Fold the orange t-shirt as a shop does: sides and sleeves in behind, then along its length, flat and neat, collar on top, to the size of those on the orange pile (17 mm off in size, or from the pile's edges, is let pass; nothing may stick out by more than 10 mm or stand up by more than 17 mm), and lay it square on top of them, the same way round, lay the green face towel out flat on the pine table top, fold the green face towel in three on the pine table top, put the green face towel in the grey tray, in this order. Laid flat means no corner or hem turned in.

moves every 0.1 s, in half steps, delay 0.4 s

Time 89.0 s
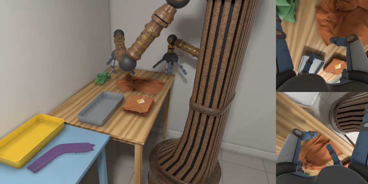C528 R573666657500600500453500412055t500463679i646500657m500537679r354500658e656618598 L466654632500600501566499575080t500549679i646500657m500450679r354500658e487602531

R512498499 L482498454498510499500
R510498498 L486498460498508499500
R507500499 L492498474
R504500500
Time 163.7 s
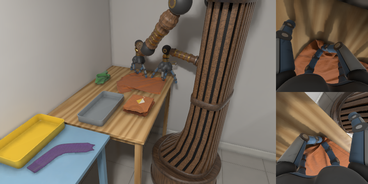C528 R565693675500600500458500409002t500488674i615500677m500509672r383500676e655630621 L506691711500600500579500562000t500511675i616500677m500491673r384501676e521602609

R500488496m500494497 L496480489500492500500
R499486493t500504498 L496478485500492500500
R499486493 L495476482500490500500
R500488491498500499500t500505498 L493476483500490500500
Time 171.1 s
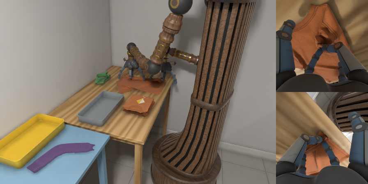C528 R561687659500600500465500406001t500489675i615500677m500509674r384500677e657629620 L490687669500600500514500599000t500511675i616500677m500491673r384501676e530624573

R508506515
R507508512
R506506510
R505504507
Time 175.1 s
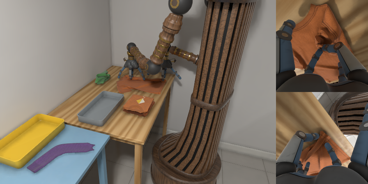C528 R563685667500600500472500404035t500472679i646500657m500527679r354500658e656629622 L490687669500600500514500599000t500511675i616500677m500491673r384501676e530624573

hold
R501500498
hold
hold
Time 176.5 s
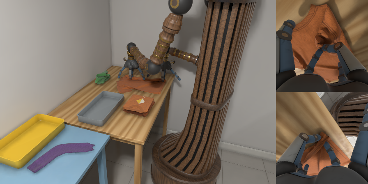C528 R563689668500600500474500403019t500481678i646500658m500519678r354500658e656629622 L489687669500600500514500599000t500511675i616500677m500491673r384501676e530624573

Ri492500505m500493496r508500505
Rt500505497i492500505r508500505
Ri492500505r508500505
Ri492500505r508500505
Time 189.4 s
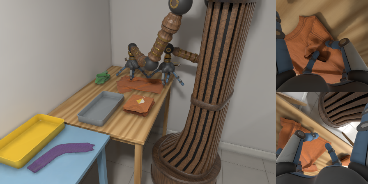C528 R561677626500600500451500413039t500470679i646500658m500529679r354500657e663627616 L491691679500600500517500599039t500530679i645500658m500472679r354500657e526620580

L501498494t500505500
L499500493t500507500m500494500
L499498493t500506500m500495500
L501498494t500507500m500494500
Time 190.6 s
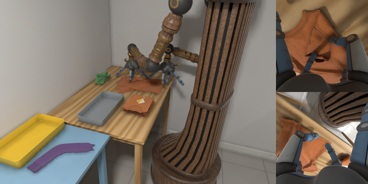C528 R561677626500600500451500413039t500470679i646500658m500529679r354500657e663627616 L491691674500600500517500599075t500550679i645500658m500455679r354500657e527622577

L499500493t500503500
L501500494t500505500m500495500
L501498494t500502500m500497500
L499498493t500505500m500494500
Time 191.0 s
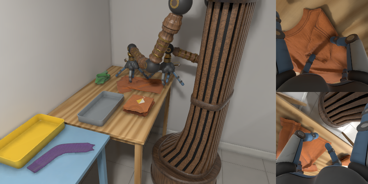C528 R561677626500600500451500413039t500470679i646500658m500529679r354500657e663627616 L491691673500600500517500599082t500551679i645500658m500450679r354500657e528622576

L499498493t500503500m500496500
L501498494t500506500m500494500
L501500494t500502500m500497500
L499500493t500505500m500494500
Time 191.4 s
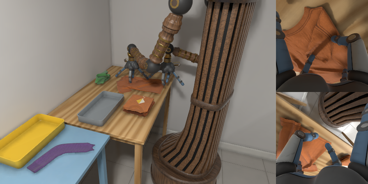C528 R561677626500600500451500413039t500470679i646500658m500529679r354500657e663627616 L490691672500600500517500599090t500555679i645500658m500445679r354500657e528623575

L500498491t500503500m500497500
L502498492t500506500m500493500
L501500494t500502500m500497500
L499500493t500506500m500494500
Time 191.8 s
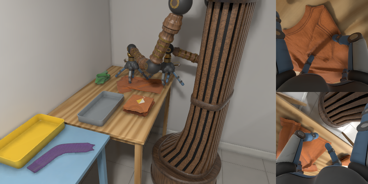C528 R561677626500600500451500413039t500470679i646500658m500529679r354500657e663627616 L490691671500600500517500599100t500560679i645500658m500440679r354500657e529623574

L499498493t500503500m500497500
L499498493t500506500m500494500
L501498494
hold
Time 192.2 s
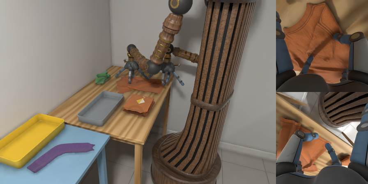C528 R561677626500600500451500413039t500470679i646500658m500529679r354500657e663627616 L490691670500600500517500599110t500565679i645500658m500435678r354500657e529624573

L501498498
hold
hold
R500500496t500501500m500499500 L501492498t500494500m500506500
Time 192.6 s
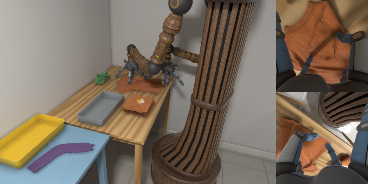C528 R561677626500600500451500413039t500470679i646500658m500529679r354500657e663627616 L490691668500600500517500599121t500570679i645500658m500430679r354500657e530624572

R501500489502496501500 L501484498t500489500m500511500
R502500486502494501500 L498480499t500488500m500512500
R502502486500492500500 L497478501t500488500m500512500
R502502486500492500500 L497474501t500488500m500512500
R502502483499492502500 L497472501t500488500m500512500
R500502482499490502500 L496472500t500488500m500511500
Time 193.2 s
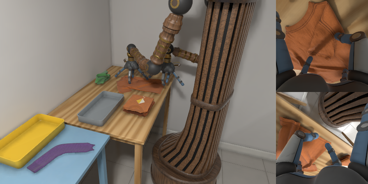C528 R561677625500600500452500412038t500471679i646500658m500529679r354500657e663627616 L489689668500600500517500599112t500566679i645500658m500434679r354500657e530624572

R500502482500488500500 L496472500t500488500m500511500
R498502481500488500500 L495472502t500488500m500511500
R497502483500488500500 L494474499t500489500m500512500
R495502482500486500500 L488474492500498500500t500495500m500511500
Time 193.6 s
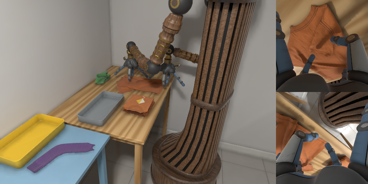C528 R562677622500600500456500410038t500471679i646500658m500528679r354500657e664627617 L489685668500600500517500599086t500552679i645500658m500447679r354500657e529624573

R494500480500486500500 L484472483500496500500t500496500m500505500
R493500479500486500500 L478472472500496500500t500499500m500501500
R492502480500486500500 L473474460500494500500t500495498i499500501m500505498r502500502
R492502480499484502500 L468474451500494500500t500499500i501500500m500502500r500500501
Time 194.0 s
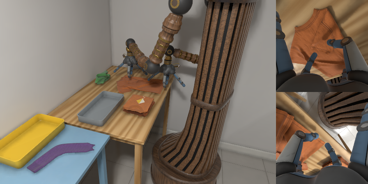C528 R561678618500600500466500406038t500471679i646500658m500528679r354500657e663627618 L487678669500600500517500599054t500535679i645500658m500462679r354500657e528623574

R493502483499484502500 L467476449500496500500t500497499i499500501m500504499r501500501
R494502486500486500500 L470482448500496500500t500495498i495500504m500508497r505500504e497506474
R493502488500486500500 L474488448500494500500t500501501i500500499m500499501r499500499
R494500490500486500500 L480494450498492499500i505500496
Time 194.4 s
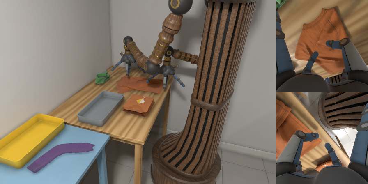C528 R559678614500600500475500403038t500471679i646500658m500528679r354500657e661628620 L483673664500600500514500599045t500532679i645500658m500467679r354500657e528624572

R495500493500488500500 L486498455498490499500i505500496r495500496
R494502495500490500500 L491502458499490502500i505500496r496500496
R494502495499492502500 L493504459499490502500t500501500i504500496r498500498
R495500497499492502500 L494508457498490499500i503500497
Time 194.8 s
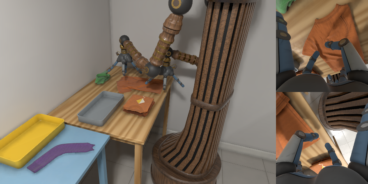C528 R557679611500600500488500401038t500471679i646500658m500528679r354500657e659629621 L475668651500600501510499600034t500527677i639500663m500474677r360500663e528626566

R494500499500492500500 L498508459498490499500
R492502498500494500500 L499512460500490500500i504500496
R492502498500494500500 L500514462499490502500
R494500499500494500500 L504514464499492502500
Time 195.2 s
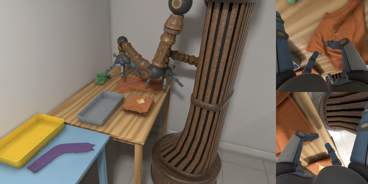C528 R555680609500600500496500400038t500471679i646500658m500528679r354500657e657629622 L472669642500600501502499600042t500531679i644500660m500469679r355500658e532627561

R496500500500494500500 L505514467500492500500
R495500502500494500500 L504514469500492500500
R495500502500494500500 L505514471498494499500
R497500501 L507514477498494499500
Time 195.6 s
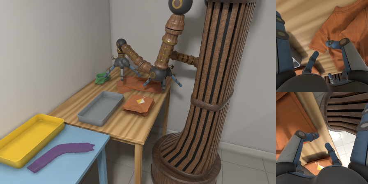C528 R553680609500600500502500400038t500471679i646500658m500528679r354500657e655630623 L471671633500600501494499600043t500531679i643500660m500469679r354500658e538629557

R497500501500496500500 L505512480
L503506488499498502500
hold
hold
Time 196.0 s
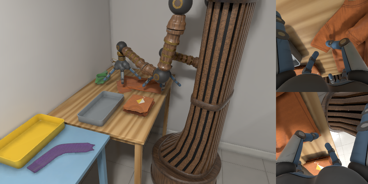C528 R552680609500600500506500400038t500471679i646500658m500528679r354500657e653630624 L472674627500600501489499599043t500531679i644500660m500469679r354500658e543630553

L502498501500500500500
hold
R504500500 L503498499
hold
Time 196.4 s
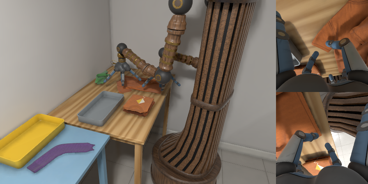C528 R551680609500600500509500400038t500471679i646500658m500528679r354500657e652630625 L472677623500600500486500599043t500531679i644500660m500469679r354500658e545631552

hold
hold
R498500504 L504500497
R492502507 L507504495500498500500
R487504509 L508506493
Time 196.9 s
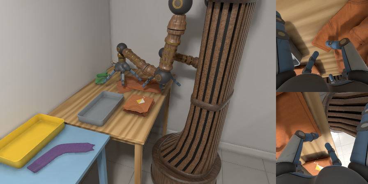C528 R551680609500600500509500400038t500471679i646500658m500528679r354500657e652630624 L473677623500600500486500599043t500531679i644500660m500469679r354500658e545631552

R486504511501502503500 L508508493
R485504513 L511510492500498500500
R483506512 L511512492
R487508509500500500500 L508514493500498500500
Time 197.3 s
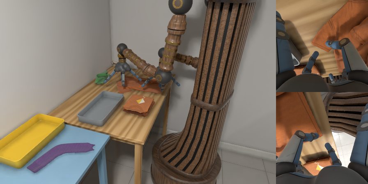C528 R550681611500600500508500400038t500471679i646500658m500528679r354500657e651631625 L473678623500600500486500599043t500531679i644500660m500469679r354500658e546631552

R490510506 L507514495500496500500
R494512504 L506516496
R499512502500502500500 L504516497
R502512501 L503518499
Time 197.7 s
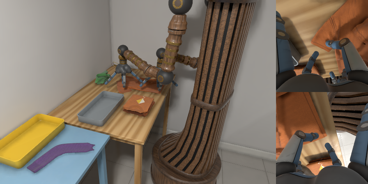C528 R547682613499600500508500400038t500471679i646500658m500528679r354500657e649631626 L475680621500600500485500599043t500531679i644500660m500469679r354500658e548631551

R502514501 L503518499
R502516501 L503518499
R503516499 L503518499
R503514499 L503516499
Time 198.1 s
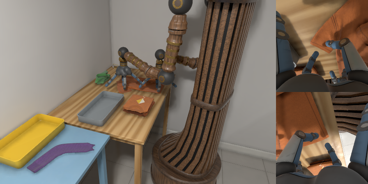C528 R545685614500600500507500400038t500471679i646500658m500528679r354500657e647631626 L476684620500600500483500599043t500531679i644500660m500469679r354500658e550632550

R502514501 L503514499
R502512501 L502512501
R503508499 L502510501
R503504499
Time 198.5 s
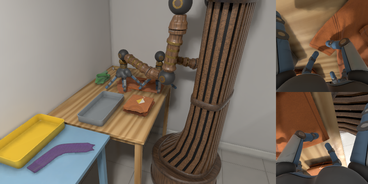C528 R545689614500600500507500400038t500471679i646500658m500528679r354500657e648631626 L476688620500600500483500599043t500531679i644500660m500469679r354500658e551632549

hold
hold
hold
hold
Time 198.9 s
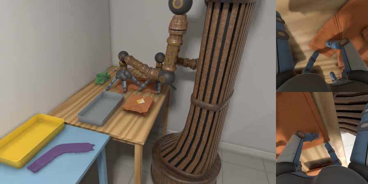C528 R545691614500600500507500400038t500471679i646500658m500528679r354500657e648631626 L476691620500600500483500599043t500531679i644500660m500469679r354500658e551632549

R501502498 L503502499
R501504498
R502504501 L501504498
R502504501
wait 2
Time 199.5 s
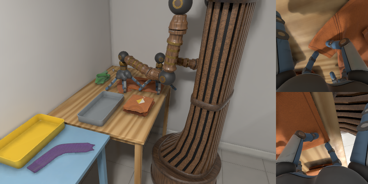C528 R545692614500600500507500400037t500471679i646500658m500528679r354500657e648631626 L476692620500600500483500599042t500531679i644500660m500469679r354500658e551632549

L503504499
hold
Rm499500500
hold
Lt500501501
hold
Rt500501501m500498500 Lt500499501i502500498m500503500
Rt500501500m500497499r500500501 Lt500496500m500505500
Rt500506497i497500502m500490496r503500503 Lt500495500m500506500
Rt500511495i493500506m500484492r507500506 Lt500496498m500507497r501500501
Rt500510495i492500506m500485492r508500506 Lt500492497i499500501m500513494r507500506
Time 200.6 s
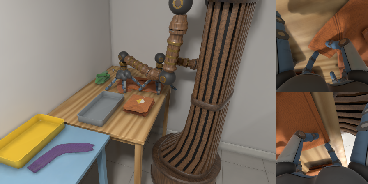C528 R545692614500600501507501400036t500472678i646500658m500528679r354500657e648631626 L476692620500600501483499599042t500530679i643500660m500469679r354500658e551632549

R503502499i492500506m500490495r508500506 Lt500490495i495500504m500515492
Rt500503499i492500506m500497499r508500506 Li492500506m500512494r508500506
R503502499t500500501i492500505m500501502r508500505 Lt500496499i492500506m500505498r508500506
R501502498i492500505m500502502r508500505 L500500500t500501501i492500506m500499501r508500506
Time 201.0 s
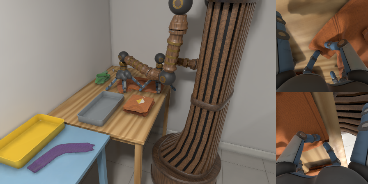C528 R545692614500600500507500400016t500481675i641500661m500516673r358500661e648631626 L476692620500600501483499599028t500524677i642500661m500477678r355500658e551632549

R501504498t500498502i492500505m500504503r508500505 L500502500t500503502i492500505m500495503r508500505
R503506499t500497502i492500505m500505503r508500505 L503504499t500504502i495500503m500494504r508500505
Rt500496504i492500505m500506504r507500504 L503506499t500505503i500500499m500494504r507500504
R503504499t500494504i498500501m500505503r503500502 Li501500499m500495503r504500502
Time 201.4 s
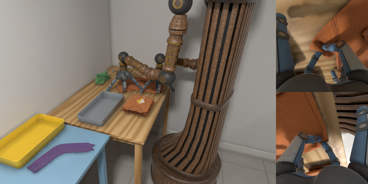C528 R545693614500600500507500400007t500484674i631500669m500511672r369500668e648631626 L476692620500600500483500599007t500516674i634500667m500489671r365500666e551632549

Ri505500497m500505503r496500498 Lt500506504i501500499m500496502r498500499
Rt500495503i510500494m500502502r491500495 Lt500505504i504500497m500497502r493500495
Rt500499501m500497499 L503504499t500502502m500502499r493500496
Rt500503499i501500499m500491496r499500499 Lt500498500i499500501m500509496r499500500
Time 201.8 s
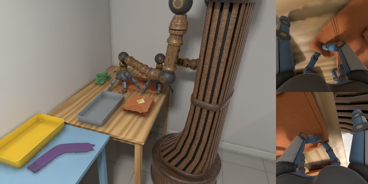C528 R545693614499600501507501400012t500485674i622500674m500516675r377500673e648631626 L476693620500600500483500599013t500516674i628500671m500483675r374500672e551632549

R502504501t500505498i494500503m500489494r506500503 Lt500496498i492500505m500511494r507500504
Ri492500505r508500505 Lm500509495r508500505
Ri491500505r508500505 Lt500497499i492500504r507500504
Rt500502500i492500504m500496498r508500504 Lt500498500i493500503m500504498r507500504
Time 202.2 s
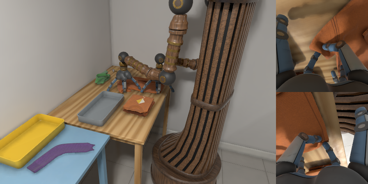C528 R545693614499600500507500400011t500485674i630500669m500515675r370500669e648631626 L476693620500600500483500599013t500516674i632500668m500483675r368500668e551632549

R503504499r505500502 Li493500503
Ri496500502r504500501 L501504498
Rt500502499m500495497r502500501 Li497500502m500505498r504500502
Lt500498500i498500501
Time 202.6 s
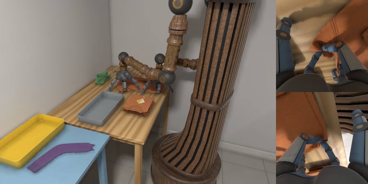C528 R545693614500600500507500400002t500488673i621500675m500509672r378500674e648631626 L476693620500600500483500599002t500512673i622500674m500491672r376500673e551632549

Rr501500501
Lm500506497
Lt500497499
Lr503500501
hold
Lr504500501
Lr504500502
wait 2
R502504496 L502502496
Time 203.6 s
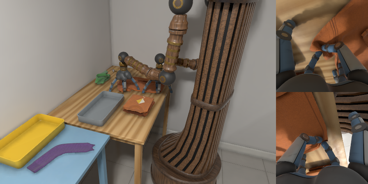C528 R545693614499600500507500400001t500489673i616500677m500509672r384500677e648631626 L476693620500600500483500599001t500511674i616500677m500490673r381500675e551632549

R501502494
R502500492 L500500496m500507496
R502496492 L500496496
R501494494 L499494497
R501494494t500503499 L501490498t500496498
R501492494 L501488498
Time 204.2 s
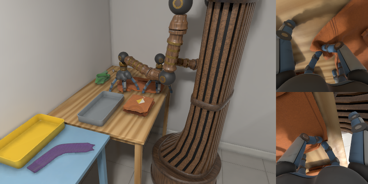C528 R545693614499600500507500400001t500488674i616500677m500509672r384500677e648631626 L476693620501600500483500599002t500511674i616500677m500490673r382500676e551632549

R503490495 L501488498
R502492496m500494497 L500486500
R501492498 L502484501
R503492499 L501482503499502502500
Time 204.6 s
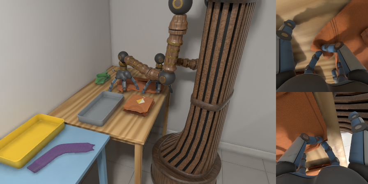C528 R544692612500600500507500400001t500488674i616500677m500509672r384500677e647631626 L475691620500600500483500599002t500512674i616500677m500491673r384500677e551632549

R504492500 L502482505499506502500
R504490502500502500500m500494497 L505478509500508500500
R503490504t500504498 L505476513500508500500
R504490506 L505474518500506500500
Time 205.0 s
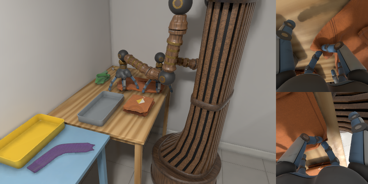C528 R544690612500600500507500400001t500488674i616500677m500509673r384500677e647631626 L475689620500600500483500599002t500511674i616500677m500491673r384500677e551632549

R505490507500502500500m500493496 L507472521500508500500
R505492509 L508474524500508500500
R506494510 L509478522500508500500
R507494508500502500500 L507480521500508500500
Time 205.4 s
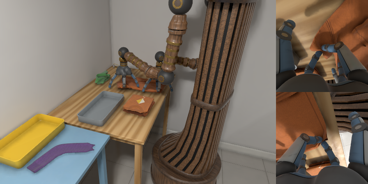C528 R545688612500600500506500400001t500488674i616500677m500509673r384500677e647631626 L475684622499600500489500599002t500511674i616500677m500491673r384500677e549632550

R505494507 L507482521500510500500
R505494509500502500500 L509484522500510500500
R506494510 L509486522500510500500
R506496510501502498500 L508486524500510500500
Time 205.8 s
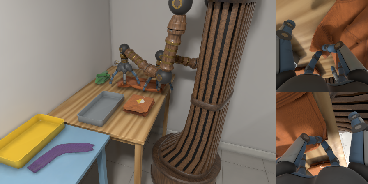C528 R546687614500600500505500400001t500488675i616500677m500509673r384500677e648631626 L477678627499600500495500600002t500511674i616500677m500491673r384500677e546631552

R506496510 L508488524500510500500
R506496512500502500500 L510490525500510500500
R506496510 L511490523501508498500
R506496510500502500500 L509490522501508498500
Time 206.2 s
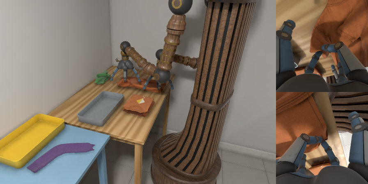C528 R547685616500600500503500400001t500488675i616500677m500509673r384500677e649631625 L478675632499600500503500600002t500511674i616500677m500491673r384500677e544631554

R506496510 L507492521500508500500
R505498509 L508494520502508501500
R505498509500502500500 L509494518502506501500
R505498507 L508496515500504500500
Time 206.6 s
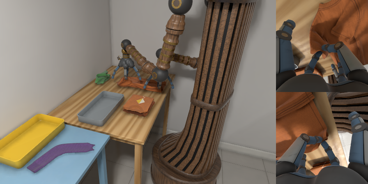C528 R548685619500600500502500400001t500488675i616500677m500509673r384500677e650631625 L480673638500600500510500600002t500511674i616500677m500491673r384500677e541630557

R505498504 L507496512500504500500
R504500502 L503496508
L502498501
hold
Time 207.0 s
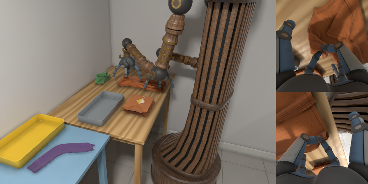C528 R548684621500600500500500400001t500488675i616500677m500509673r384500677e651631625 L482672642500600500515500599002t500511674i616500677m500491673r384500677e539629559

hold
hold
hold
hold
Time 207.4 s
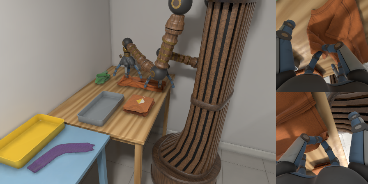C528 R549684622500600500500500400001t500488675i616500677m500509673r384500677e651631625 L482672644500600500516500599002t500511674i616500677m500491673r384500677e538629560

hold
R503498504 L504500506500502500500
R505498507 L506500514500504500500
R506500510 L509500518500504500500
R506500512 L508500520500504500500
R506500512 L509500522500506500500
R506500514 L508502524500506500500
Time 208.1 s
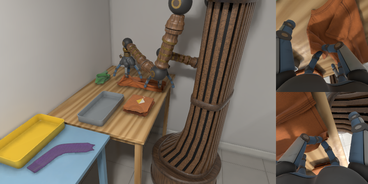C528 R549684622500600500500500400001t500488675i616500677m500509673r384500677e651631625 L482672644500600500517500599002t500511674i616500677m500491673r384500677e538629560

R506498514 L510504525500506500500
R506498514 L512506526502506501500
R508500515 L511506528502506501500
R508500515 L510506525500506500500
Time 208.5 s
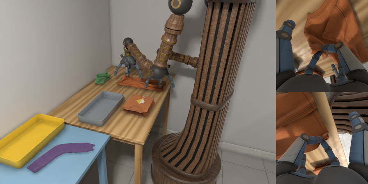C528 R550684624500600500501500400001t500488675i616500677m500509673r384500677e652630625 L483672648500600500520500598002t500511674i616500677m500491673r384500677e536628562

R507500512 L508508524500508500500
R506502512 L509510522500508500500
R506502512 L507508521502506501500
R507502512502502501500 L508510520502506501500
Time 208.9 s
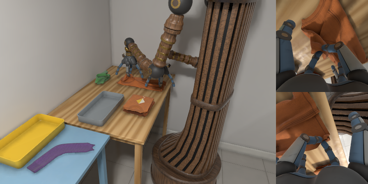C528 R551684628500600500501500400001t500488675i616500677m500509673r384500677e653630624 L485674654500600500524500597002t500511674i616500677m500491673r384500677e534627565

R508504511 L509514518500506500500
R506506510500502500500 L509514518500506500500
R505506509500502500500 L507516517502506501500
R505506509500502500500 L505516513502504501500
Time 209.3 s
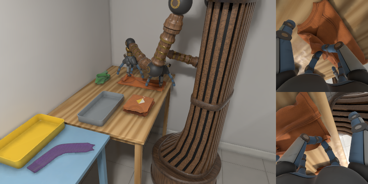C528 R552685631500600500500500400001t500488675i616500677m500509673r384500677e654630624 L487676660500600500530500595002t500511674i616500677m499491673r384500677e532626568

R505506507500502500500 L506516512501504498500
R505506504 L506516510501504498500
R505506504500502500500 L505516507502504501500
R503506504 L504514506502504501500
